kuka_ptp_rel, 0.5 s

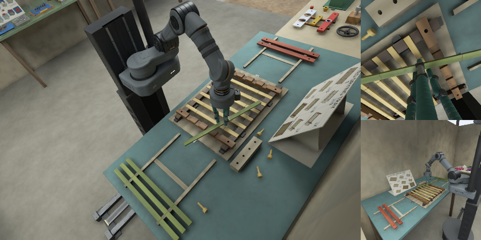R joints -70 81 42 91 -15 55 -38, 517 66 66, -1 0 -100, 22 -98 0, 30. Torso joints 763. Base. Camera 897 -393 869, -53 33 -78, 70 69 -18

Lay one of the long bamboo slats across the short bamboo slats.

PTP_REL {A1 -2.22, A2 -12.17, A3 2.08, A4 -3.74, A5 -0.37, A6 2.14, A7 -1.69}
GRIP(19.8)
